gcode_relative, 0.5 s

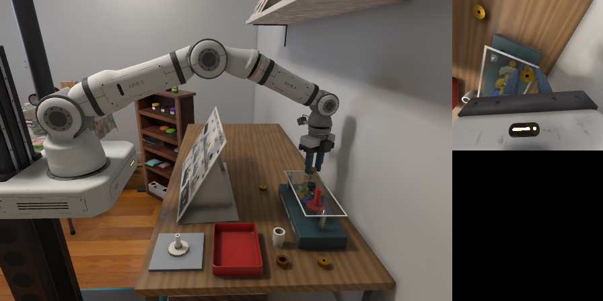R 781 78 922, -1 0 -100, 89 45 0, 33. Base. Camera 459 -706 1324, 4 92 -39, 100 -4 1

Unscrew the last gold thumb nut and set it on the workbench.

G91 G1 X0.1 Y0.2 Z-0.1 A-0.2 B0.0 C-61.3 S33.3
